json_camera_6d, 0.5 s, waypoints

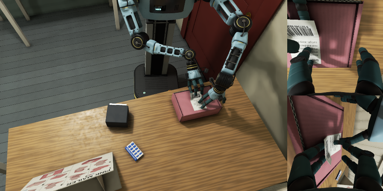R 307 -17 1191, 21 97 12, 15 9 -98, 41, tips 18 -32 131, 19 25 130, -19 25 130, -19 -30 131. L 395 35 1191, 2 50 87, 97 -23 11, 112, tips 19 66 131, 19 -66 131, -19 -67 130, -19 66 131. Base. Camera 1140, 0 -50 -87
{"right": {"position": [0.307, -0.017, 1.191], "rotation": [0.967, -0.220, 0.127, 0.150, 0.089, -0.985], "gripper": 0.041, "thumb": [0.018, -0.032, 0.131], "index": [0.019, 0.025, 0.130], "middle": [-0.019, 0.025, 0.130], "ring": [-0.019, -0.030, 0.131]}, "left": {"position": [0.395, 0.035, 1.191], "rotation": [-0.251, -0.837, 0.487, 0.968, -0.228, 0.106], "gripper": 0.112, "thumb": [0.019, 0.066, 0.131], "index": [0.019, -0.066, 0.131], "middle": [-0.019, -0.067, 0.130], "ring": [-0.019, 0.066, 0.131]}, "base": [0.000, 0.000, 0.000]}

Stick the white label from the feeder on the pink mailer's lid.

{"right": {"position": [0.307, -0.018, 1.194], "rotation": [0.967, -0.220, 0.127, 0.150, 0.089, -0.985], "gripper": 0.010, "thumb": [0.018, -0.027, 0.131], "index": [0.019, 0.027, 0.131], "middle": [-0.019, 0.028, 0.131], "ring": [-0.019, -0.027, 0.131]}, "left": {"position": [0.397, 0.038, 1.195], "rotation": [-0.253, -0.839, 0.482, 0.967, -0.241, 0.086], "gripper": 0.101, "thumb": [0.019, 0.065, 0.131], "index": [0.019, -0.063, 0.132], "middle": [-0.019, -0.059, 0.134], "ring": [-0.019, 0.066, 0.131]}, "base": [0.000, 0.000, 0.000]}
